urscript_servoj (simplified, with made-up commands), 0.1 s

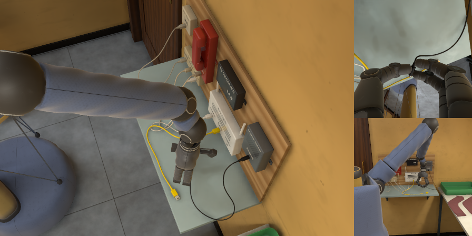R joints 9 133 -52 109 -42 33 -112, 330 -847 59, -4 7 -100, -87 -49 0, 4, tips 0 -14 158, 15 14 159, -15 10 160. Torso joints 567. Base. Camera -102 -1177 1238, 41 34 -85, 64 -77 0
servoj([0.1564, 2.3243, -0.9078, 1.9030, -0.7397, 0.5705, -1.9609])
rq_move(249)
set_thumb([0.000, -0.014, 0.158])
set_index([0.015, 0.014, 0.159])
set_middle([-0.015, 0.010, 0.160])
set_torso([0.567])
set_base([0.000, 0.000, 0.0000])

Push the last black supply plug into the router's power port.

servoj([0.2177, 2.3174, -0.9031, 1.9134, -0.7854, 0.5828, -1.7190])
rq_move(255)
set_thumb([0.000, -0.009, 0.155])
set_index([0.015, 0.010, 0.157])
set_middle([-0.015, 0.004, 0.157])
